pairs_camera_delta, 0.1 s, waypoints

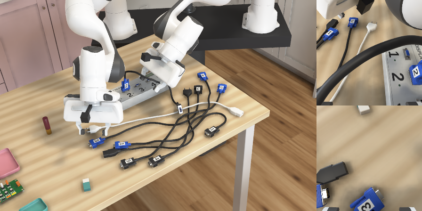R -221 89 1496, -2 99 16, -99 -4 12, 66. L -32 -85 1621, -61 79 7, -57 -49 66, 80. Camera 1852, -6 -78 -63

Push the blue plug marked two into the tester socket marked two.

R: position x=+1 y=+0 z=+0 rotation rx=+0.0 ry=-0.4 rz=-0.7 | L: position x=+0 y=-1 z=-1 rotation rx=+0.1 ry=+0.2 rz=+0.4
